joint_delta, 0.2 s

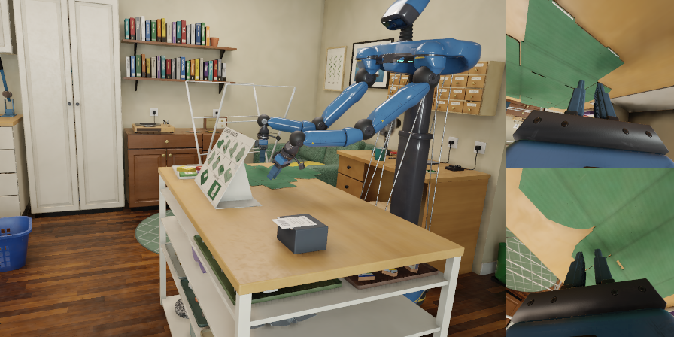R joints 18 35 64 0 -99 2, 613 -384 875, 0 0 -100, 34 94 0, 20. L joints -12 43 45 24 -65 -49, 726 -4 881, 31 -44 -84, 82 57 0, 20. Torso joints 697. Base. Camera 1486 1577 1309, -38 -90 -22, -93 38 5

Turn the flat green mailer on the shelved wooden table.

R500499509500492500500 L499497515498490506500 T491 B500500500
